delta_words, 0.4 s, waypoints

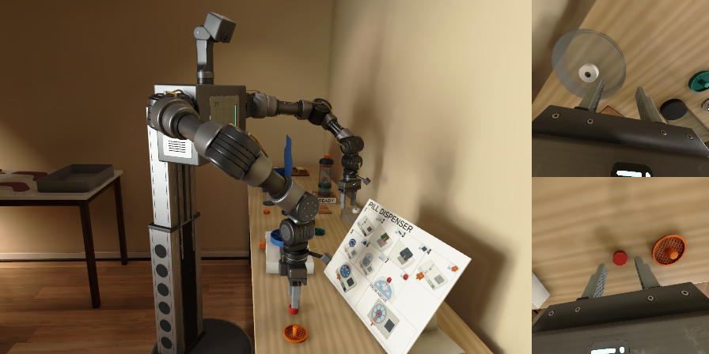R 93 582 837, 1 100 0, 7 0 -100, 50. L 403 540 1515, 0 100 0, -82 0 -57, 56. Base. Camera 630, 1 26 96, 100 -2 0

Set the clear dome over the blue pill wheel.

R right 0 L right 52 down 3 away 34 cw 31 B500500500
